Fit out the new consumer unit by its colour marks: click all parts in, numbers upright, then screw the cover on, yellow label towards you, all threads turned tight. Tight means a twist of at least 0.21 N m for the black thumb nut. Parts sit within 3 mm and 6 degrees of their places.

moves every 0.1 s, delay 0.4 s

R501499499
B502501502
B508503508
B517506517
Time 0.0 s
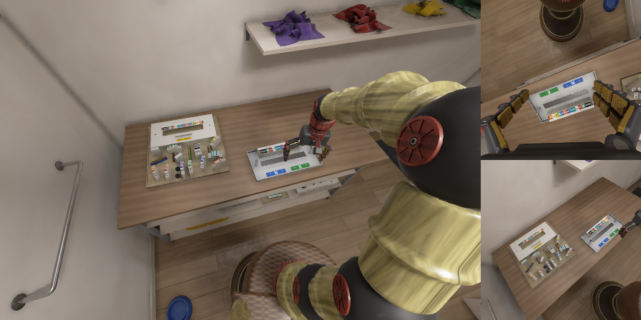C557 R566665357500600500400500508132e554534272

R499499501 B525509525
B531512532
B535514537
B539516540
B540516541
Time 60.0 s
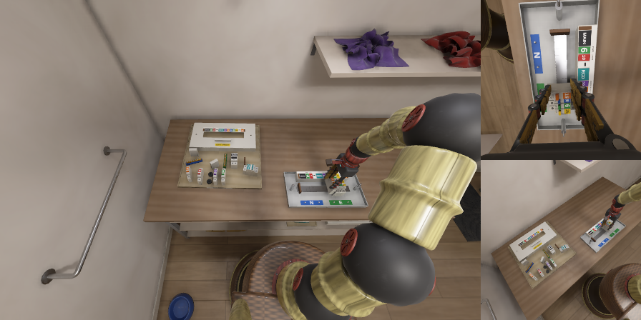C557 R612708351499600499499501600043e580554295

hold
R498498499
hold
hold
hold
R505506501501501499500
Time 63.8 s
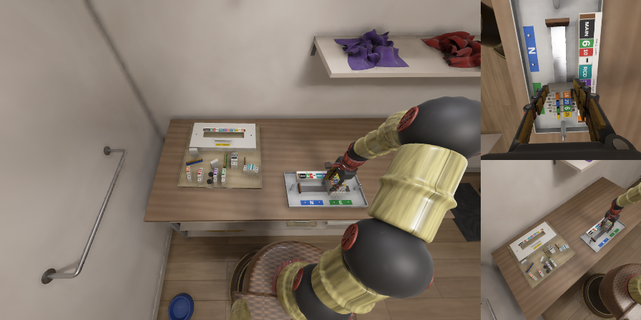C557 R614715352501600500500500600056e583559299

R468476503500482500500
R453479503500474500500
R442487505500467500500
R436495506500463500500
R433500506499461501500
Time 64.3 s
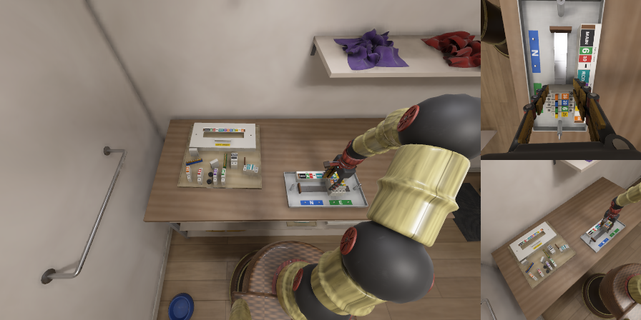C557 R608709352501600500486500599056e578554297

R433499507500460501500
R433499506500460501500
R433499506500460501500
R433499506500460501500
R433499506500460501500
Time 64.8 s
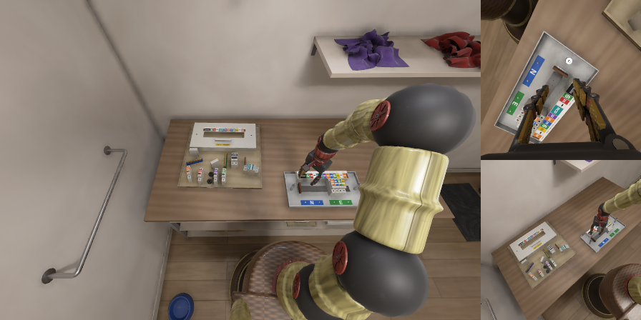C557 R580706356501600500435501576056e565551296

R433499506499461502500
R433499507499461502500
R434499507500460502500
R434499506500460501500
R434499506500460501500
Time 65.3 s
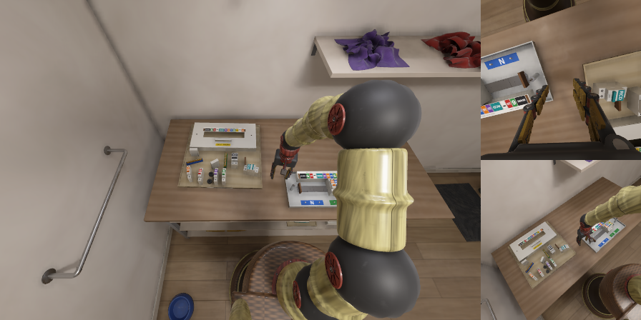C557 R543706360502600500400502508056e546550298

R433500507500460502500
R434501506500461502500
R434501507500461502500
R434500507500460501500
R435501507500461501500
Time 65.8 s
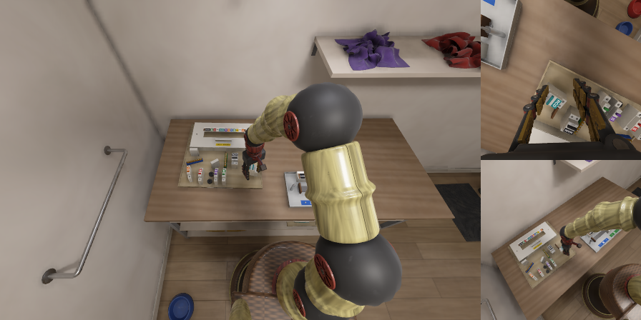C557 R509706363502600500419501441056e529554300

R440501505500464501500
R448500505500469502500
R463499504500477502500
R478499502500486501500
R490498500500493501500
